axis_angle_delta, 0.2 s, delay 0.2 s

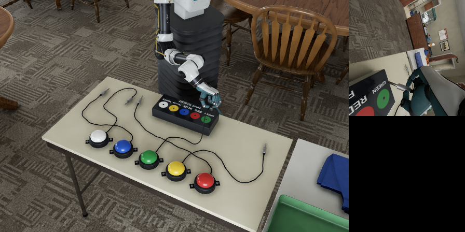R 567 -262 123, 46 -22 -86, 58 81 10, 3, tips 18 34 106, 19 59 107, 6 45 63, -10 43 56, -22 42 51. Base. Camera 1593 -1108 1315, -62 38 -68, 53 85 0

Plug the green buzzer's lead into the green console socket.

position: 0.1 -0.3 0.2; rotation: -0.71 -0.71 0.00 2.0; gripper: 0.0; thumb: 0.1 0.4 -0.2; index: 0.1 -0.5 -0.3; middle: 0.0 0.0 0.0; ring: 0.0 0.0 0.0; little: 0.0 0.0 0.0
base: 0.0 0.0 0.0
